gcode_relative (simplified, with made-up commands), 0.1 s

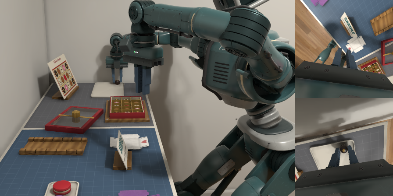R 365 -641 29, -3 -13 -99, -99 14 1, 25. L 410 163 205, -1 1 -100, 54 -84 -1, 16. Base. Camera 612 1070 467, -22 -93 -30, -97 23 2

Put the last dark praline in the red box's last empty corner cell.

T1 G91 G1 X-0.3 Y3.4 Z5.5 A0.0 B0.0 C0.0 S23.6
